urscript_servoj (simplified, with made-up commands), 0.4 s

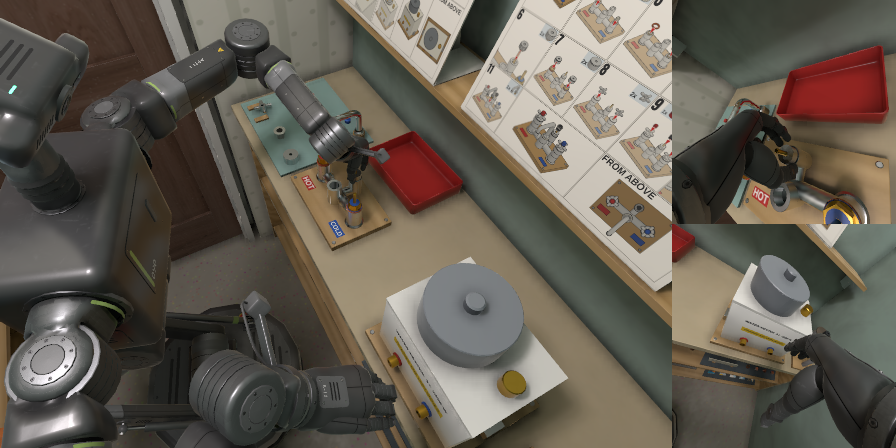R joints 86 82 -58 138 -103 86 -125, 363 -294 236, 0 0 -100, 100 0 0, 96, tips 15 -12 123, 21 106 124, 4 106 125, -13 107 122, -28 104 102. L joints 96 43 -102 108 57 -100 124, 496 249 92, 1 -1 -100, -53 -85 0, 34, tips 15 -22 124, 24 -71 125, 6 -71 125, -10 -40 66, -21 -39 60. Torso joints 258. Base. Camera 347 -406 834, 8 56 -82, 99 -17 -2
right: servoj([1.5073, 1.4290, -1.0066, 2.4164, -1.7906, 1.5085, -2.1757])
right: rq_move(0)
right: set_thumb([0.015, -0.012, 0.123])
right: set_index([0.021, 0.106, 0.124])
right: set_middle([0.004, 0.106, 0.125])
right: set_ring([-0.013, 0.107, 0.122])
right: set_little([-0.028, 0.104, 0.102])
left: servoj([1.6809, 0.7510, -1.7774, 1.8907, 0.9994, -1.7451, 2.1556])
left: rq_move(164)
left: set_thumb([0.015, -0.022, 0.124])
left: set_index([0.024, -0.071, 0.125])
left: set_middle([0.006, -0.071, 0.125])
left: set_ring([-0.010, -0.040, 0.066])
left: set_little([-0.021, -0.039, 0.060])
set_torso([0.258])
set_base([0.000, 0.000, 0.0000])

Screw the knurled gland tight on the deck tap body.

right: servoj([1.5091, 1.4285, -1.0050, 2.4165, -1.7882, 1.5102, -2.1754])
left: servoj([1.7284, 0.5584, -1.8488, 1.5709, 1.3758, -1.9286, 2.6942])
left: rq_move(191)
left: set_thumb([0.015, -0.026, 0.124])
left: set_index([0.024, -0.065, 0.125])
left: set_middle([0.006, -0.064, 0.125])
left: set_ring([-0.010, -0.040, 0.065])
set_base([0.000, 0.000, 0.0002])
